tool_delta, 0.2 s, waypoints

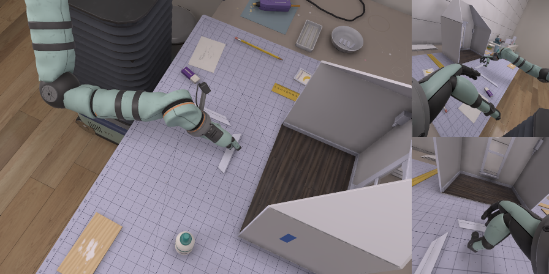R 133 793 393, 31 88 35, 74 1 -67, 22, tips 14 15 91, 14 63 91, 5 37 60. L 84 631 794, -72 51 -46, -56 -5 83, 81, tips 13 10 103, 18 -89 104, 3 -89 105. Camera 834, 9 89 44, 100 -10 0

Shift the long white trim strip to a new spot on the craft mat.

R506482501491500517501t500500500i500500500m500500501 L500500500
